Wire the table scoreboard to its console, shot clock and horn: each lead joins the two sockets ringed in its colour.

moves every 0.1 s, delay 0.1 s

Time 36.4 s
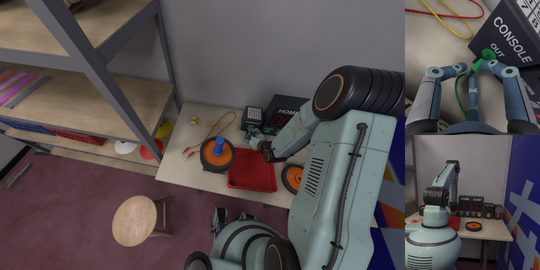C559 R565675351492565576599496514029t500479646i522512647m482512646e567548296

Ri489494496
Ri489494496
Ri489494496
Ri489494495
Rt500502501i495497498m502498500
R499503499t500503501i499500500m504497500
R500504498t500504501i501501501
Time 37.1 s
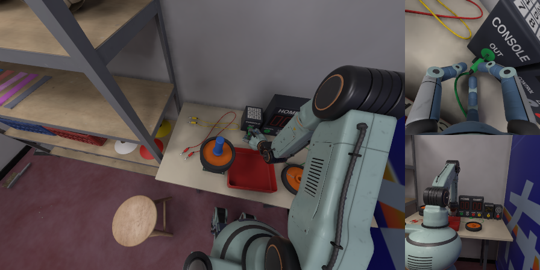C559 R565675351493565576599496513024t500480646i517510646m482511646e567548296

R500503498t500505500i501500501m504497500
Rt500506500m504497500
Rt500506500i499500500m504497500
Rt500506499m504497500
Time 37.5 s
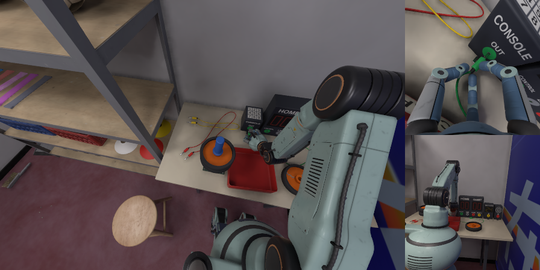C559 R565675350492565576599496514020t500485647i520511647m487508647e567548296

Rm504497500
Rt500502499m505498500
R501502501i499499500m505498500
Rt500505498i496498499m503499498
Rt500509496i491495496m507496495
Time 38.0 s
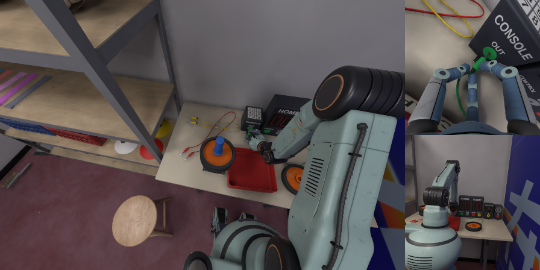C559 R565675350492565576599496514016t500486648i521512647m492505648e567548296

hold
hold
hold
R501499501
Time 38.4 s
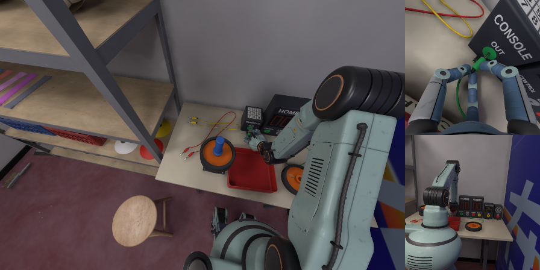C559 R566675351492565576599496514014t500488647i521512646m492505646e567548296

R502497502
R503495503
R503495504t500507497i493496498m508495496
R502497506t500508497i493496498m509494495
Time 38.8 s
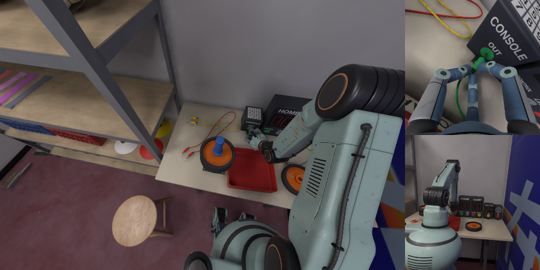C559 R566674351492565575599496514011t500489646i517509645m491506647e567547295

R502499509t500508496i493496497m510493494
R502500511t500509496i492496497m512493493
R502501511t500510495i492496496m513493492
R502500511t500511495i491495496m514493492
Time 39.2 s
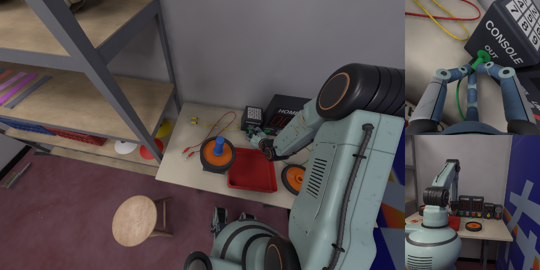C559 R567673353492565575599496514009t500489647i514508644m490504647e567546295

R502500513t500512494m515493491
R503501514
R503501515t500512494
R503501514
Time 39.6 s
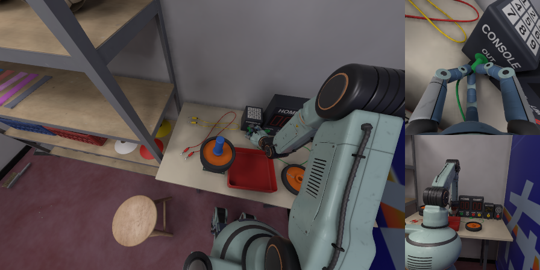C559 R568673356492565575599496514009t500489647i513508643m490503646e567547295

R503501513
R503501513
hold
R503501512
hold
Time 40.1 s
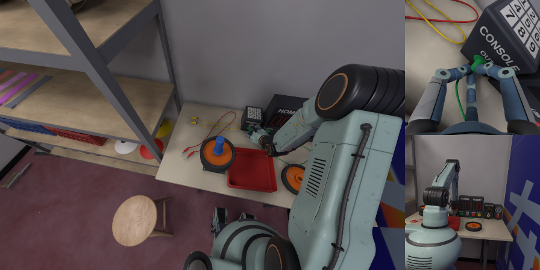C559 R568673358492566575599496514009t500488647i512507643m489502646e567547296

R503501511
R501501506t500507495i496498499m510498494
R500500500t500497498i502502502m499504498
R500500498t500490499i506504503m492508500
R499499497t500490501i508505504m491509501
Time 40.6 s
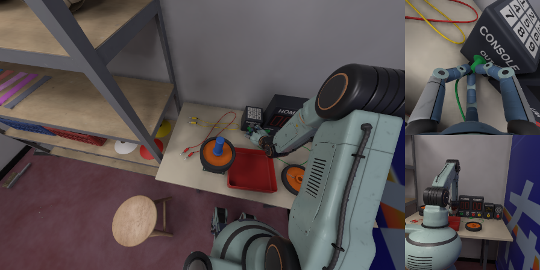C559 R567673356492565575599496514011t500486646i513508644m489504645e567547295

R499494494t500491501i506503502
R500489492500499500500t500497501m496503501
R504483489501497499500
R510480488502494498500t500501500
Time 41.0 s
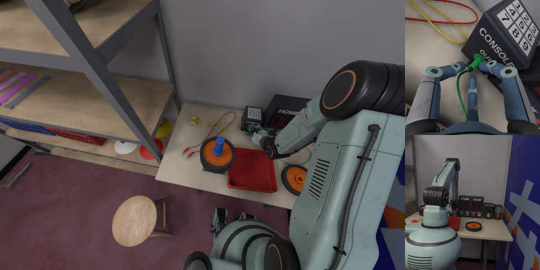C559 R568670354491565575599496515030t500476647i520511646m480512647e567544293

R521485490503489497500
R530493493503485496500
R536499494503483495500
R540501494503481494500
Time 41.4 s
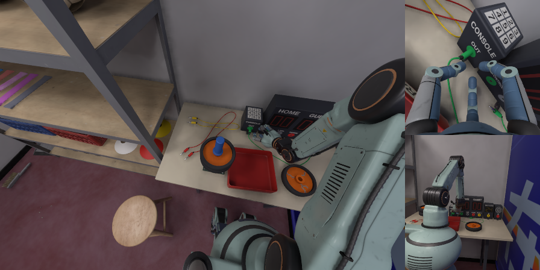C559 R577664350482563576594489532030t500477647i520511646m480512647e575540287

R542501493502481493500
R545500493501482493500
R547499493501482492500
R549500492501482492500
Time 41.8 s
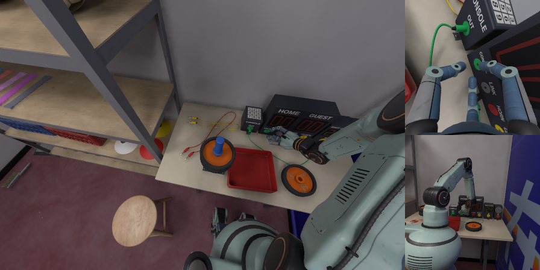C559 R596664346468563570580479556030t500477647i520511646m480512647e589544282

R551499491501480492500
R550499491501479492500
R547499491500478491500
R545500491499478491500
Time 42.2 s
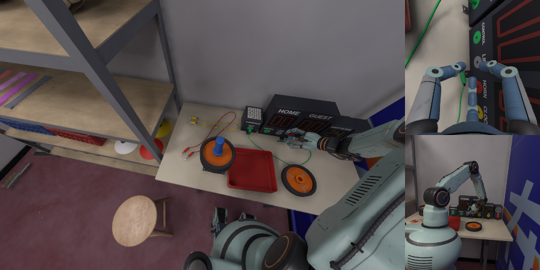C559 R617664342456567560557469576030t500477647i520511646m480512647e602550277

R536506492498482492500
R525514494498488493500
R511519499498493496500
R501519502
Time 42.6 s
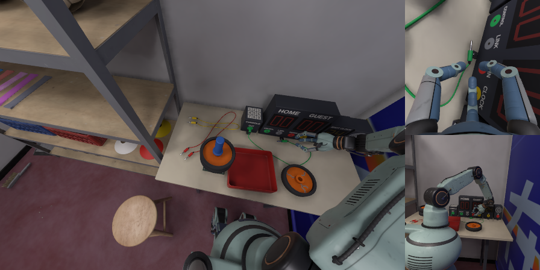C559 R631668338451574547534466588030t500477647i520511646m480512647e609559276

R498513502
R499504501500500499500
R499500500
hold
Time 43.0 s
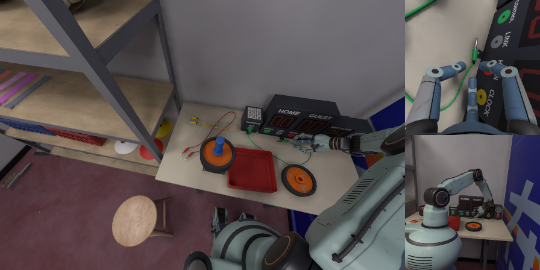C559 R630672339451575545532467589030t500477647i520511646m480512647e611563277

hold
hold
R492502508500504500500
R484505516500508500500
R482510517
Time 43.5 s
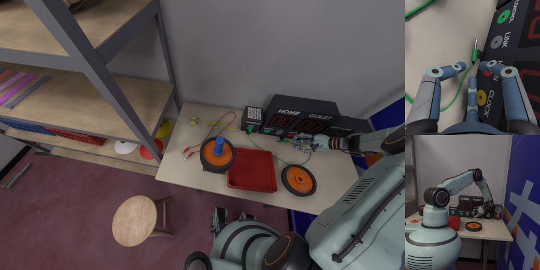C559 R629673340452574547534467588030t500477647i520511646m480512647e610563278

R486513513
R492513507
R496511504
R499508502
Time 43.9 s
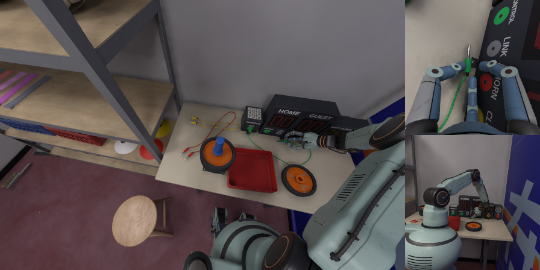C559 R623678346454575549538467586030t500477647i520511646m480512647e607564282

R499505500
R499502496
R498502493m500499500
R497501489
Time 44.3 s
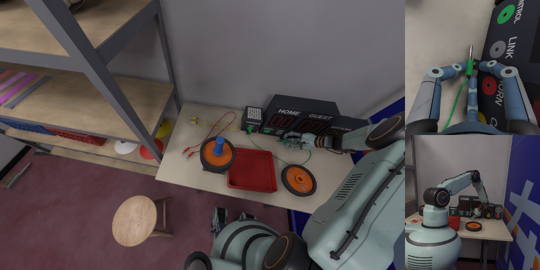C559 R622680346455574549538467586028t500479646i520511646m481512647e607566282

R496501486t500497501
R495501486
R496500488
R498498493t500496501
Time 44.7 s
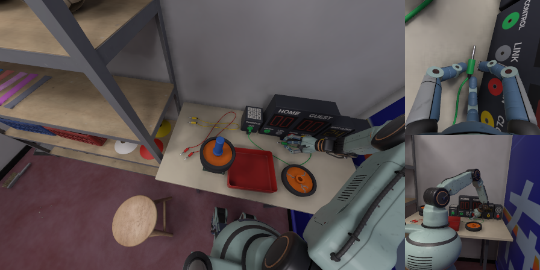C559 R621680341455574549538466586028t500480646i520511646m481512647e607563281

R501495497t500496501m499499500
R505489499t500498501
R509485499t500501500
R512486499500495500500m500501500
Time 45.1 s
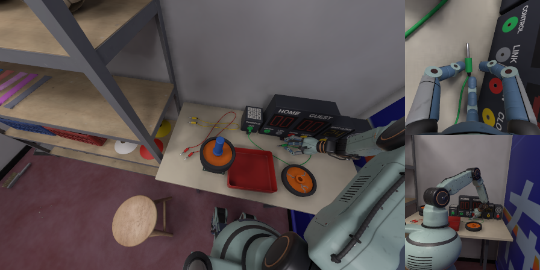C559 R621678339455575549538467586030t500476647i520511646m480511647e607561279

R512489499500492500500
R508494499500494501500
hold
R500500500500499500500
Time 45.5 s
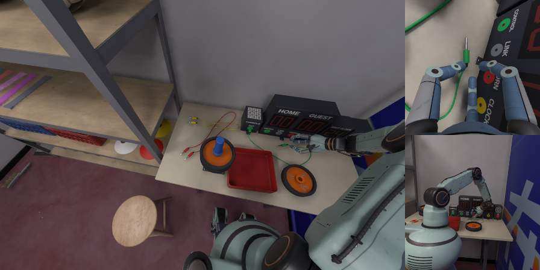C559 R626673338450574545531467589030t500477647i520511646m481511647e609561278

hold
hold
hold
R498501501500493500500t500502499i498499499m503498499
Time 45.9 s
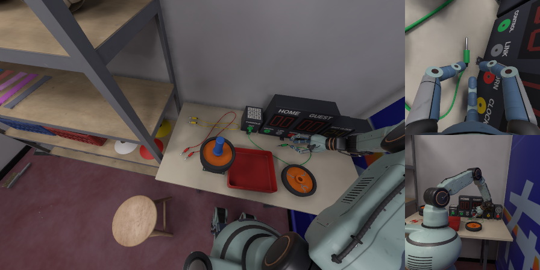C559 R626673338450574545531467589030t500477647i520511646m481511647e609561278

R496502502500485500500t500506498i493496497m507496497
R496503503500482500500t500502499i498499499m502498499
R495503502500483500500t500505498i494497498m506497497
R495502502500483500500t500498501i503502502m497502502
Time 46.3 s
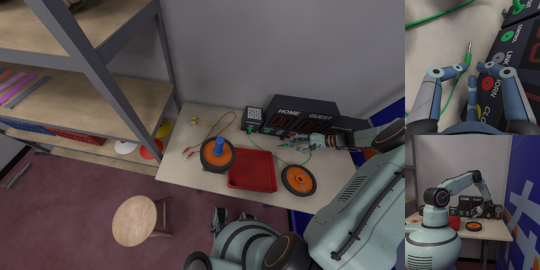C559 R624674339441575532509467594020t500481645i516509645m485509645e609568281

R494503502500483500500t500502500i498499500m502499500
R490508504500490500500t500505498i494496497m507496497
R487513505t500498501i502501501m498501501
R490514504t500497502i503502502
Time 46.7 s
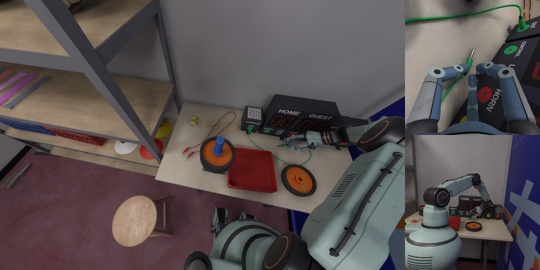C559 R620676340437575522494467594013t500484644i513507644m489507644e609572284

R494512502i505503503
R498510501
R499507500
R500505500500500500500
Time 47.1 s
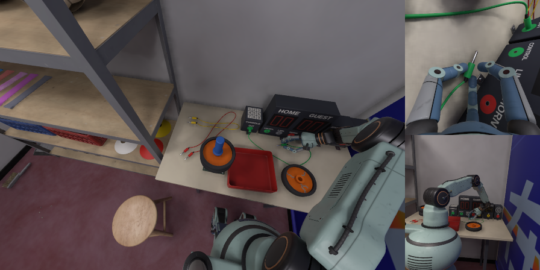C559 R618680341437574522494467594022t500482646i517510647m484510646e609575286

Rt500496501
Rm498499501
Rt500495502
Rt500500502i496498500
Rt500501502
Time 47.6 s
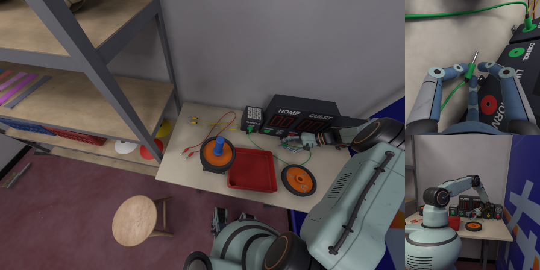C559 R618680341437574522494467594021t500483645i517510647m484511646e609575286

Rt500497502i496498500
Rt500499500i497498498m503496498
Rt500501499i495497497m506494497
R500504501
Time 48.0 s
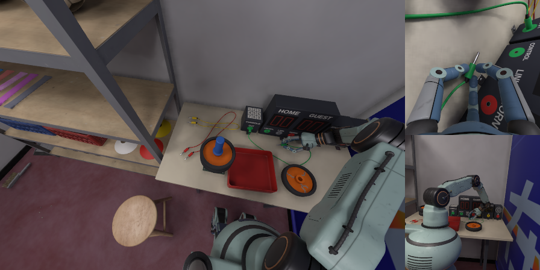C559 R618681341437574522494467594016t500485645i513507646m485511646e609575286

Rt500502500i496498498m506495498
Rm505495498
hold
R500503501
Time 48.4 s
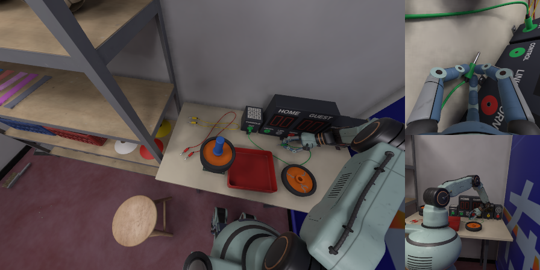C559 R618681341437574522494467594013t500485645i510506644m487510646e609576286

R499500501501502500500
R498497500501505500500
R497496499500509500500
R496495498500514500500i501500501m501496499
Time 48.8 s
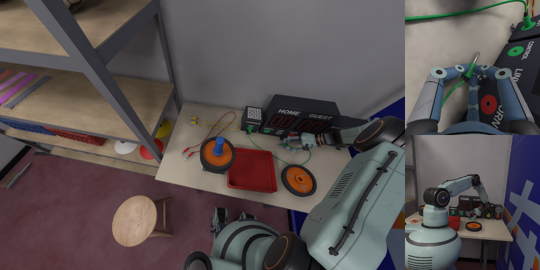C559 R617680340438574526499467594011t500484646i508505643m488509646e608574285

R494496498500518500500i502501501m500497500
R493497498500521499500
R493498498500523499500
R492498497500524500500m502497499
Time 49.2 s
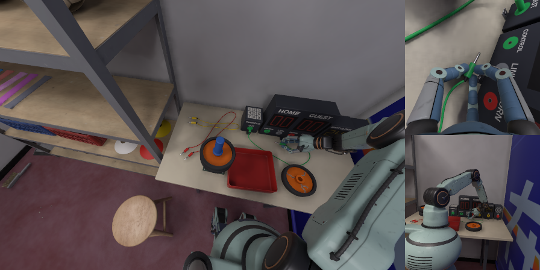C559 R615679340448574542525466591013t500484646i510506644m486509646e606564283

R491499497500526500500
R491500497500526500500
R491501497500526500500
R492501498500525500500
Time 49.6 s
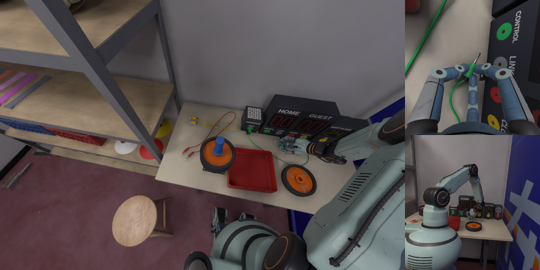C559 R612678340468574559558466574013t500484646i510506644m486509646e602555281

R493501498500524500500
R493502498500522500500
R494503498500519500500
R494503499500516500500
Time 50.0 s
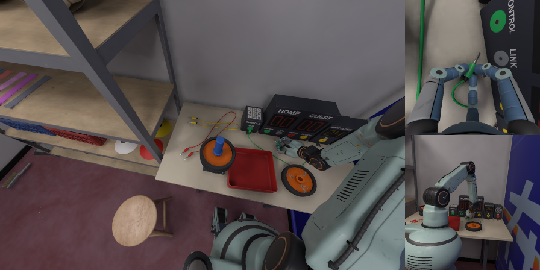C559 R610679339489574566579467551013t500484646i510506644m486509646e596550282

R496503500500512500500
R498503500500507500500
R500502500500503500500
hold
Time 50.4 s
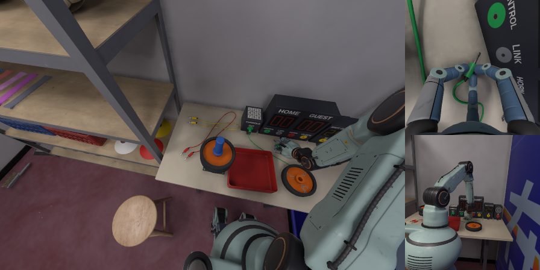C559 R609680339499574567586467538013t500484646i510506644m486509646e593550285

hold
Rt500502499m502498499
Rt500501500m501499500
Rt500499500i501501500m499500500
Rt500496500i503502500m497501500
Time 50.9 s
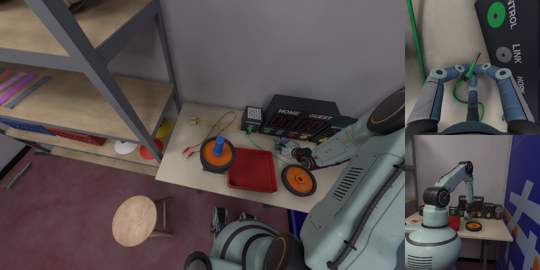C559 R609680339499574567586467538013t500485646i510506644m486510647e592550285

Rt500495500i505503500m496502500
Ri504502500
Rt500496501m497501500
Rt500496501m497501500
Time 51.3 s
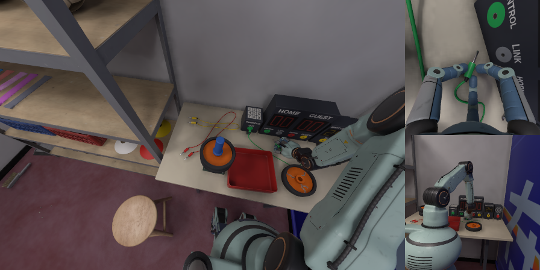C559 R609680339499574567586467538020t500482645i514508644m484511646e592550285

Rt500496501m497501500
R499499500t500496501
R500497499t500496501
R501493499500496500500t500496501
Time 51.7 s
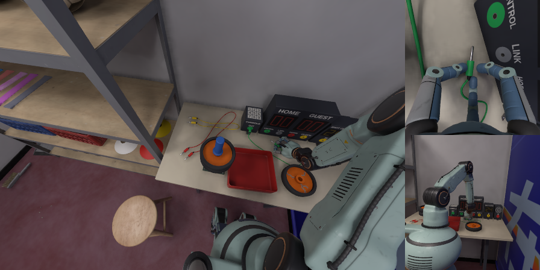C559 R608680339499574567586467538024t500479646i515509644m481512646e592549284

R503489498500491500500t500500501i502501501
R505487494500485500500i503502501m500499500
R507487490500480500500i503502501
R509490489500477500500i503501501
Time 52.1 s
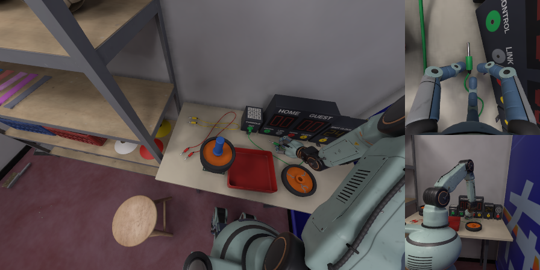C559 R609676337491574566581466549027t500478647i516510645m481512646e594547281

R509494489500476500500i502501501
R507497491500479501500
R505499494500484501500
R502500497500491500500t500499500
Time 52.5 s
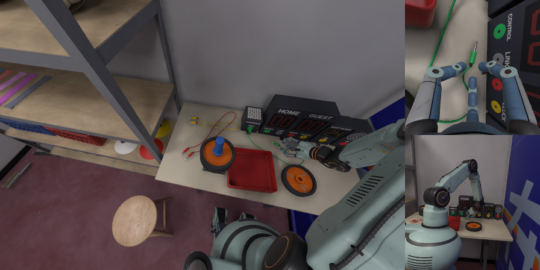C559 R612673333470574560560466572028t500478647i519511646m481511646e600547276

R500500499
hold
hold
R500501504500493500500t500501500
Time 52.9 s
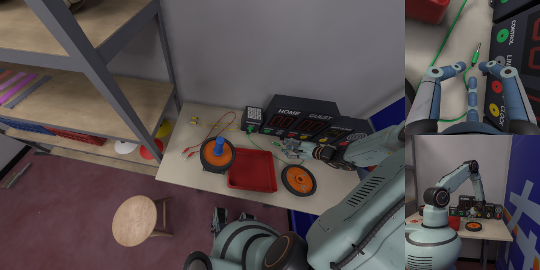C559 R612673332465574557554466577029t500477647i519511646m481511646e601548276

R500502509500487500500t500504499i496498499m504497499
R500503510500485500500t500502500i499499501m502499501
R499503510500485500500t500503499i497498499m503498499
R499503510500485500500t500499500i501501500m499500500
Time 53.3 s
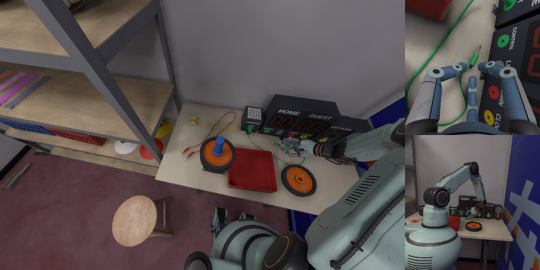C559 R612673334457574551542466584024t500480646i517510646m483510646e602552278

R499503510500486500500t500500501i501500500m499500500
R499503510500486500500t500499501i501501501
R499504510500486500500
R494508509500491500500
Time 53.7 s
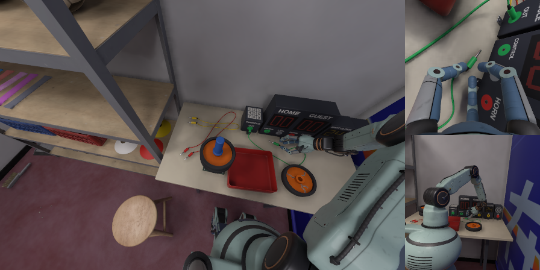C559 R611675338447574540522466592025t500480647i518510646m483510646e604558281

R489513509
R490514506
R494512503
R498509501
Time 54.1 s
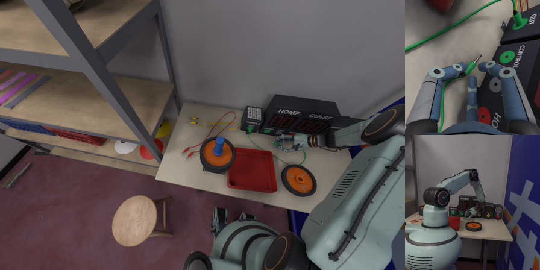C559 R608679342444574536515467593025t500479647i518510647m482510646e603564285

R500508501
hold
Rt500495502m498499501
Rt500494503
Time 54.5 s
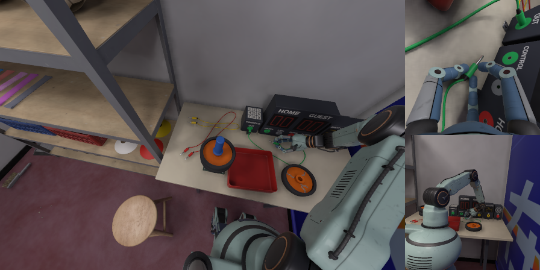C559 R608681342443574536515467593021t500484645i518510647m485511645e604565286

Rt500493503m497499502
Rt500499503i496497500m501497502
Rt500500502m501497501
R500506501t500501502i495497500m502497501
Rt500498500i497499498m501497498
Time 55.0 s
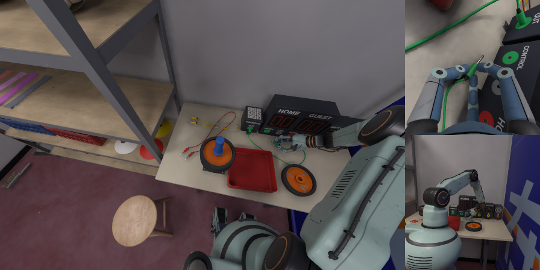C559 R608681342443574536515467593015t500486645i515508647m487510646e603565286

Rt500500499i495497496m504494496
Ri496498497
Rt500501500i495497498m505493497
Ri496498499
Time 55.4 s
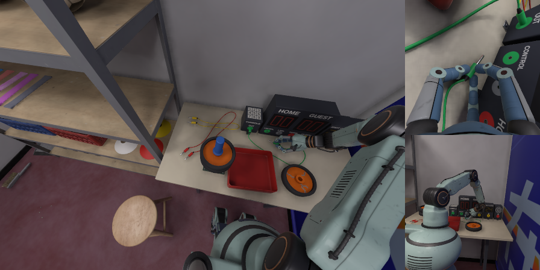C559 R607681342443574536515467593013t500486644i512507645m488510645e604565286

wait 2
R500504501
R500503501
R500502501
R500500501
R499497501500501500500
R499495501500502501500t500503500i498500500
